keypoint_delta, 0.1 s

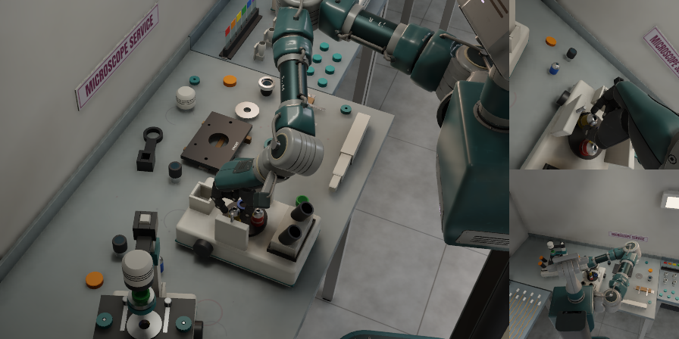R 14 1082 888, 2 100 1, -92 1 39, 13, tips 16 27 123, 15 66 125, 7 45 69, -10 42 62, -22 40 56. Base. Camera 1186, 4 73 68, 100 -5 0

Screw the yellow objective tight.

R500500501496500501504500498t487503500i511497500m500500499l501500499 B500500500
